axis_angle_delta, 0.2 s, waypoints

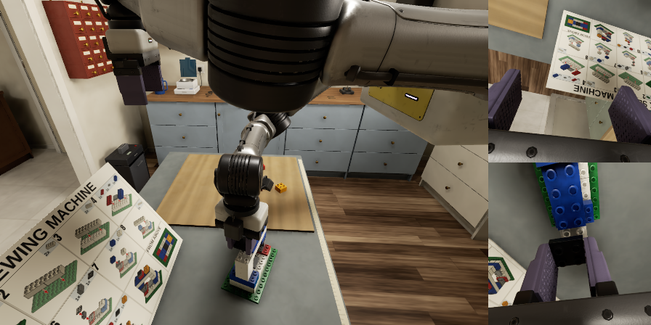R 432 164 148, 0 -1 -100, -91 42 0, 31. L 614 50 443, 0 0 -100, 0 100 0, 94. Base. Camera 437 516 549, -3 -86 -50, -100 3 0

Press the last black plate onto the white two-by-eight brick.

right position: -0.2 1.0 -1.4; rotation: 0.84 -0.46 -0.28 0.3; gripper: 0.0
left position: 0.0 -0.1 0.1; rotation: -0.90 -0.34 -0.26 0.1
base: 0.1 0.0 0.0
